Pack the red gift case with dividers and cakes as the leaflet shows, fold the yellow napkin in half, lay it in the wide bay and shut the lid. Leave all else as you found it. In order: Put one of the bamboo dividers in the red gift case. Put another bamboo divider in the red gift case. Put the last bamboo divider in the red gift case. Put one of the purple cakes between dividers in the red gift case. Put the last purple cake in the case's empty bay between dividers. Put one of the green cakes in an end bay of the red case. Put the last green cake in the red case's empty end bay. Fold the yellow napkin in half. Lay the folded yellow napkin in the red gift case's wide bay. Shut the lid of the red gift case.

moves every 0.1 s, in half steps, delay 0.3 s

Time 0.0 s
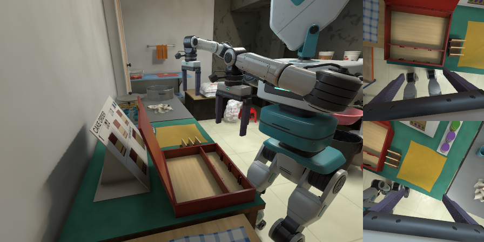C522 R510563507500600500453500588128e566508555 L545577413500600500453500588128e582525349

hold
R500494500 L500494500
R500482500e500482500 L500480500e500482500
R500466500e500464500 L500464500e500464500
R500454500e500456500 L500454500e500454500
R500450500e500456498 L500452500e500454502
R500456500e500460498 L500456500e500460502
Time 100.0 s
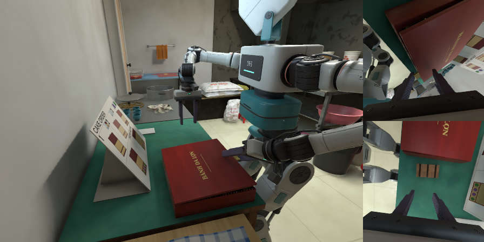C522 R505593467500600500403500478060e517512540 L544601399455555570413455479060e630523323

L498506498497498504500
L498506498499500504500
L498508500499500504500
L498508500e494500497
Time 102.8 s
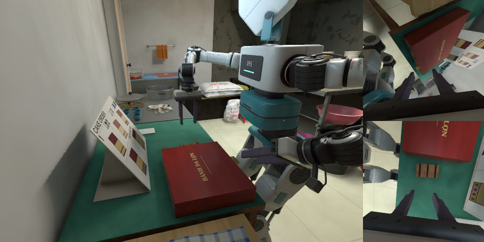C522 R505593467500600500403500478060e517512540 L555589380452554570415450480060e653517337

done
